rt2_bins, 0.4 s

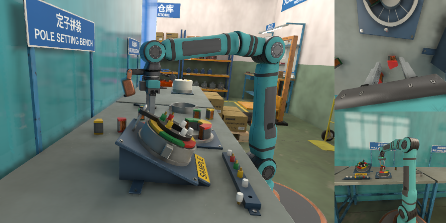R 515 404 116, -1 0 -100, -62 79 0, 51. Base. Camera 139 1194 321, 35 -91 -23, -93 -37 6

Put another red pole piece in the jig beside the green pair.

0 141 139 110 128 128 132 138 128 128 128
